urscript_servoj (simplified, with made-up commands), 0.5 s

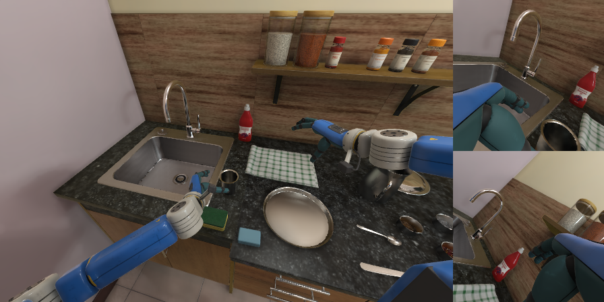R joints -9 109 -3 123 11 -11 92, 559 -337 1084, 52 16 -84, 80 26 55, 96, tips 16 -13 123, 22 106 124, 4 107 126. L joints 31 30 -54 116 -12 -65 132, 570 -39 935, 47 -73 -50, -84 -54 -1, 96, tips 15 10 124, 21 -103 125, 4 -104 125. Torso joints 617. Base. Head -9 38. Camera 138 -15 1420, 77 -12 -62, -15 -99 0
right: servoj([-0.1549, 1.9004, -0.0523, 2.1426, 0.1984, -0.1955, 1.6108])
right: rq_move(0)
right: set_thumb([0.016, -0.013, 0.123])
right: set_index([0.022, 0.106, 0.124])
right: set_middle([0.004, 0.107, 0.126])
left: servoj([0.5470, 0.5174, -0.9394, 2.0164, -0.2051, -1.1397, 2.2960])
left: rq_move(0)
left: set_thumb([0.015, 0.010, 0.124])
left: set_index([0.021, -0.103, 0.125])
left: set_middle([0.004, -0.104, 0.125])
set_torso([0.617])
set_base([0.000, 0.000, 0.0000])
set_head([-0.1498, 0.6702])

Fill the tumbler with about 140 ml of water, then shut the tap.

right: servoj([-0.1707, 1.9044, -0.0359, 2.1411, 0.1953, -0.1940, 1.6177])
right: set_thumb([0.015, -0.013, 0.123])
right: set_middle([0.004, 0.106, 0.126])
left: servoj([0.5874, 0.3826, -0.9832, 1.7890, -0.2790, -1.0507, 2.3507])
left: rq_move(42)
left: set_thumb([0.015, 0.000, 0.125])
left: set_index([0.021, -0.092, 0.126])
left: set_middle([0.004, -0.093, 0.125])
set_torso([0.616])
set_base([0.000, 0.000, 0.0001])
set_head([-0.1513, 0.6708])
